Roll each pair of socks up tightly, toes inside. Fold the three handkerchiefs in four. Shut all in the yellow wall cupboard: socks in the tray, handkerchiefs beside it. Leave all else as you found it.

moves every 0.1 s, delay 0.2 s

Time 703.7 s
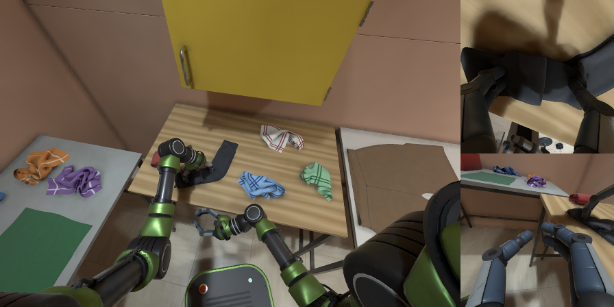C554 R471696318408521534528474592014t500484645i512515647m488515647e565653243 L467697369500600501595500532102t500560646i512441647m488442646e448648277 E491554

L495504496t500506500i500493500m500491500
L495504496t500508499i500491499m500488499
L495503496t500507499i500493499m500488498
L495503497t500509498i500492499m500486497
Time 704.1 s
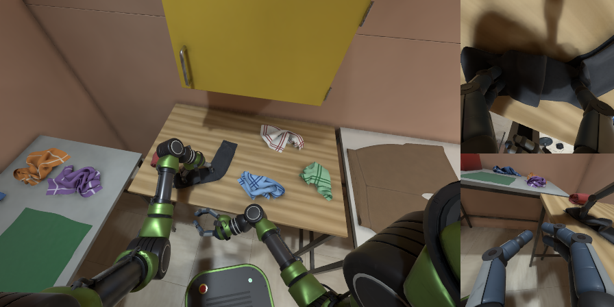C554 R471696318408521534528474592014t500484645i512515647m488515647e565653243 L466697369500600500595500532112t500566646i512435647m488439648e448649277 E491554

L495503497i500494499
L495503497t500509498i500494499m500488497
L496503497t500507499i500499501
L497502497i500502501m500496499
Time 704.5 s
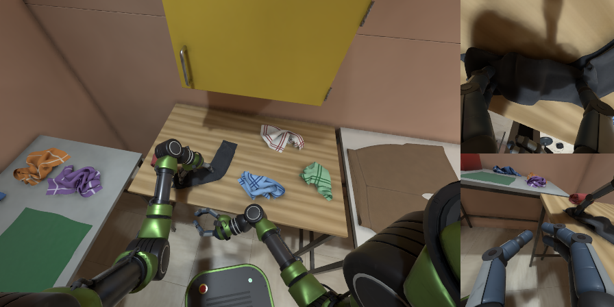C554 R471696318408521534528474592014t500484645i512515647m488515647e565653243 L464697368500600500595500532126t500573645i512426645m488426646e448649276 E491554

L498502498t500501500
Lt500496502i500504502m500506503
Lt500489504i500506502m500511504
Lt500485505i500510503m500514505
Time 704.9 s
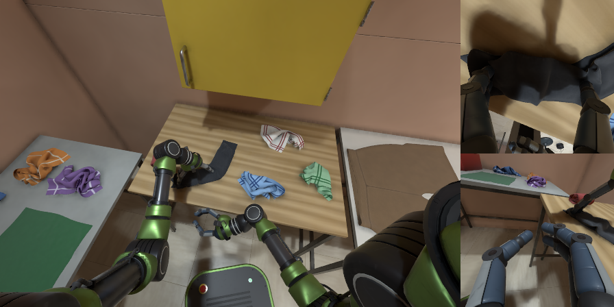C554 R471696318408521534528474592014t500484645i512515647m488515647e565653243 L463697368500600501595499532126t500579644i512426646m488420644e447649276 E491554

Lt500485505i500510503m500512504
hold
Lt500493502i500505501m500505501
Lt500496501i500503501
